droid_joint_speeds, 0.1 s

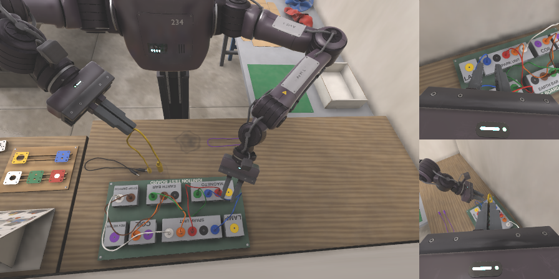R joints 124 60 -93 112 -46 23 -74, 526 -70 1354, 43 73 -53, 86 -50 0, 2. L joints 98 59 -108 110 -36 -17 -72, 603 169 1066, 64 -31 -70, -43 -90 0, 21. Torso joints 808. Base. Camera 769 37 1722, -49 12 -87, 9 99 9

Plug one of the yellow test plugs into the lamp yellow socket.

[-0.05, -0.79, -0.18, -0.55, 0.26, -0.21, 0.14, 1.00, 0.01, 0.01, 0.00, 0.01, -0.01, 0.00, 0.00, 0.81, -0.003, 0.000, 0.000, 0.00]
